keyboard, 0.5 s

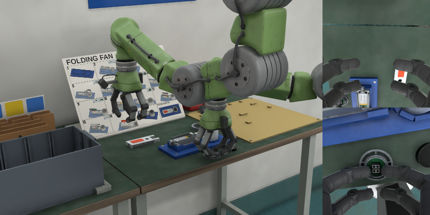R 149 535 1170, -1 100 -1, 90 1 43, 14, tips 18 -15 131, 18 15 131, -18 13 129, -18 -12 130. L -107 417 1182, 0 100 0, -54 0 84, 45, tips 19 31 131, 18 -30 131, -18 -30 130, -18 30 131. Base. Camera 1327, -1 31 95, 100 3 0

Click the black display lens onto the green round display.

R> r10 s1 middle 0 1 1
